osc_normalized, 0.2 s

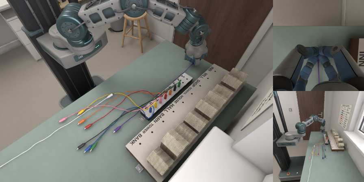R 605 433 775, 3 34 -94, 65 -72 -24, 1, tips 0 -7 158, 10 0 158, 0 13 157, -14 0 156. Camera 841 -270 1404, -43 41 -80, 74 68 -5

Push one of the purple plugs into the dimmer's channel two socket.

[0.001, 0.000, 0.081, 0.000, 0.000, 0.000, 1.00, 0.000, 0.007, -0.004, -0.014, 0.000, -0.007, 0.000, -0.019, -0.006, 0.013, 0.000, -0.006]
